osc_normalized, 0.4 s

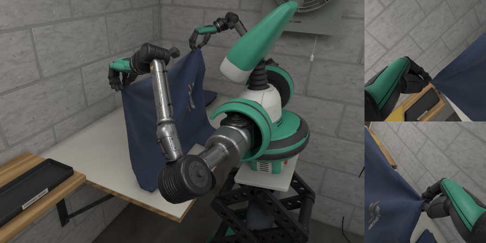R 446 -299 1220, 31 21 -93, 76 53 38, 0, tips 14 45 122, 23 56 126, 5 57 126, -12 49 122, -28 51 110. L 428 279 1226, 38 -12 -92, -88 25 -40, 0, tips 13 -50 122, 23 -56 127, 3 -46 123, -13 -47 122, -28 -49 110. Base. Camera -141 969 1563, 41 -78 -47, -89 -47 1

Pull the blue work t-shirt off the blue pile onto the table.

[-0.003, 0.001, 0.001, 0.000, 0.000, 0.000, 1.00, 0.000, 0.000, 0.000, 0.000, 0.000, 0.000, 0.000, 0.000, 0.000, 0.000, 0.000, 0.000, 0.000, 0.000, 0.000, 0.000, 0.000, 0.000, 0.000, 0.000, 0.000, 1.00, 0.000, 0.000, 0.000, 0.000, 0.000, 0.000, 0.000, 0.000, 0.000, 0.000, 0.000, 0.000, 0.000, 0.000, 0.000, 0.002, 0.000, 0.000]
